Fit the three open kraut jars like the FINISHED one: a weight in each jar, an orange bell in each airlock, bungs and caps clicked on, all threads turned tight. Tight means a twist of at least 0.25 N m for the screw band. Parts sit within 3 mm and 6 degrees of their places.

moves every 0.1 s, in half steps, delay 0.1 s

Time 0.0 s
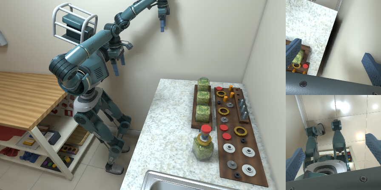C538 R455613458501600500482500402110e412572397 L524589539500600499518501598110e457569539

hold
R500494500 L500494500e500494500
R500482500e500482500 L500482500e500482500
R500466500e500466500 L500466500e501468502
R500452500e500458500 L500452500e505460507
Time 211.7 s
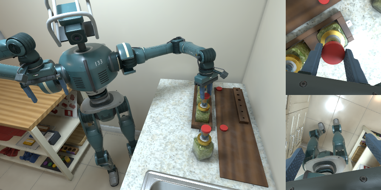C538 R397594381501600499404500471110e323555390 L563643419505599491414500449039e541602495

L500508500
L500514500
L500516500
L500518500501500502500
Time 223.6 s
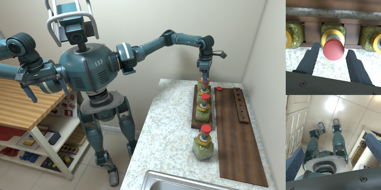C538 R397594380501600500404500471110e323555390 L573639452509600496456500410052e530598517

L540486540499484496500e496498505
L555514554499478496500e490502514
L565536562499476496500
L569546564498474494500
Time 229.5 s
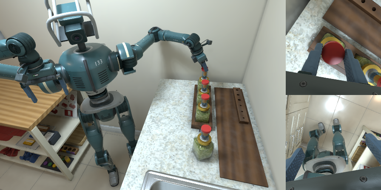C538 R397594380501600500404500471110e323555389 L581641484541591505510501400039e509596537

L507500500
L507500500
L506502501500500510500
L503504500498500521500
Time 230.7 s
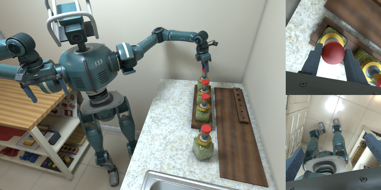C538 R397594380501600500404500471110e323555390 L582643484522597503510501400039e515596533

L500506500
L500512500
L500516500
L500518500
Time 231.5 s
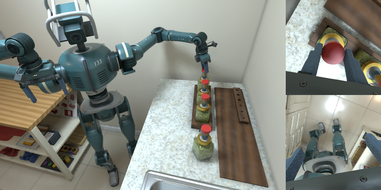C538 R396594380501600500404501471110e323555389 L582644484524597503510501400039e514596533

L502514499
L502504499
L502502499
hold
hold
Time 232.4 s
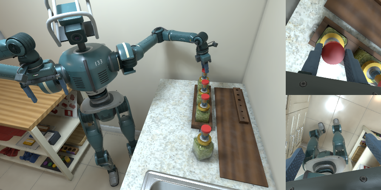C538 R397594380501600500404500471110e323555390 L582644484522597503510501400039e515596533

L500500500
hold
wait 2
L500472500
L497444502e502498499
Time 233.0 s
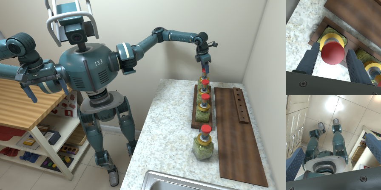C538 R397594380501600500404500471110e323555390 L582645484522597503510501400049e515596533

L482426505
L467424509500500500531
L445436516
L433452520
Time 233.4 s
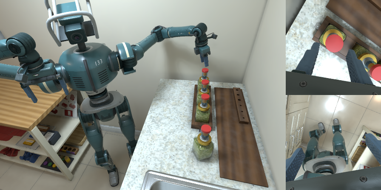C538 R397594380500600500404500471110e323555389 L580632484523597503510501400049e513594534

L441468520
L456480514
L477490506
L493498500
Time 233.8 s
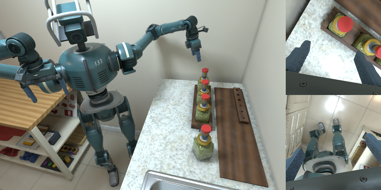C538 R396594381501600500404500471110e323555389 L566622488523597504509501400080e505593539

hold
hold
L500500500
hold
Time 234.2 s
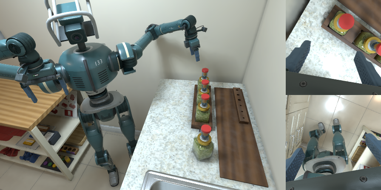C538 R397594380501600500404500471110e323555389 L565622488522597503509501400080e505593539

hold
hold
hold
hold
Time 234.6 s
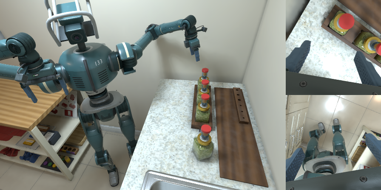C538 R397594380501600500404500471110e323555389 L565622488522597503509501400080e505593539

hold
hold
hold
hold
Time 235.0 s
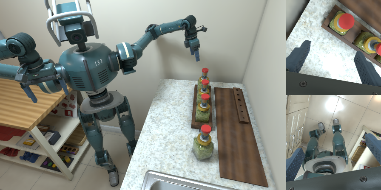C538 R397594380501600500404500471110e323555389 L565622488522597503509501400080e505593539

done
